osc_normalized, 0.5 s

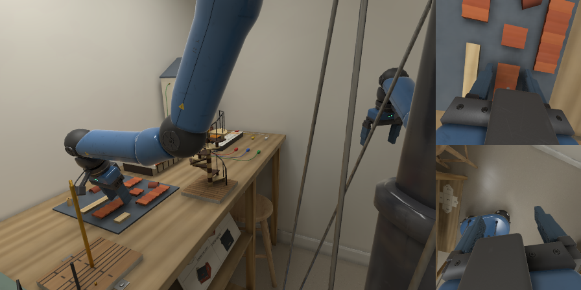R 462 -332 953, 16 -5 -99, -1 -100 5, 94. L 356 584 854, 32 -19 -93, -50 -86 0, 56. Base. Camera -343 295 1235, 95 -5 -31, -6 -100 -4

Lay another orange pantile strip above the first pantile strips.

[0.000, 0.000, 0.000, 0.000, 0.000, 0.000, -1.00, 0.001, -0.002, -0.010, 0.000, 0.000, 0.000, 0.34, 0.000, 0.000, 0.000]
